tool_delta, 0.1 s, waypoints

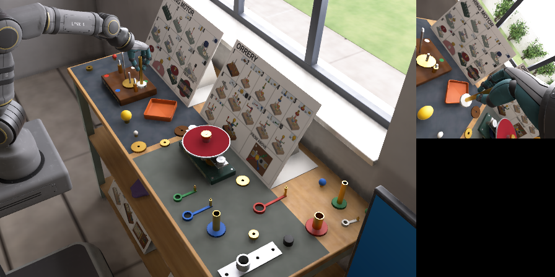R -218 813 1262, 0 100 0, 75 1 66, 3, tips 13 30 104, 20 45 105, 5 47 106. Base. Camera 1043, 0 66 75, 100 0 0

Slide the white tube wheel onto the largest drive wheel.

R563519493500500487497t500506498i499499500m500495498 B500500501
